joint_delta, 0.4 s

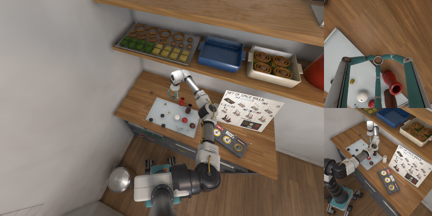R joints 80 26 -69 48 -109 94 -61, 711 -187 46, 0 0 -100, -15 -99 0, 28, tips 0 -19 199, 18 11 200, -18 11 199. Torso joints 363. Base. Camera 71 -13 1010, 48 -4 -88, -10 -100 0

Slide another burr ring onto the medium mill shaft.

R486603512750540564655485t500510497i486491495m513492496 B500500500
